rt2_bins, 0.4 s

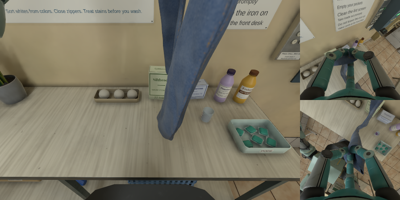R 361 -93 1545, 24 25 -94, 3 -97 -25, 2, tips 0 -11 145, 9 1 147, -6 4 147. L 594 -93 1543, 61 -57 -55, -22 -79 56, 1, tips 0 5 146, 4 -7 146, -12 -5 144. Base. Head 0 42. Camera 110 -1 1449, 74 0 -67, 0 -100 0

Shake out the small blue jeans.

0 128 128 128 128 128 128 185 128 128 128 128 128 128 128 128 128 128 128 128 128 128 128 190 128 128 128 128 128 128 128 128 128 128 128 128 128 128
